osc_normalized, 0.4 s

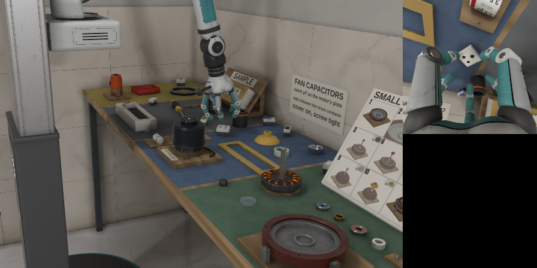R 558 -19 79, 20 -1 -98, 58 81 11, 72, tips 0 -45 147, 42 -14 147, 26 36 147, -25 36 147, -41 -14 147. Base. Camera -216 -1415 544, 42 85 -32, 90 -43 2

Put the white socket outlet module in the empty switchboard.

[0.019, -0.019, -0.119, 0.014, 0.272, -0.011, 0.08, 0.000, 0.000, 0.000, 0.000, 0.000, 0.000, 0.000, 0.000, 0.000, 0.000, 0.000, 0.000, 0.000, 0.000, 0.000, 0.000, 0.000, 0.000]
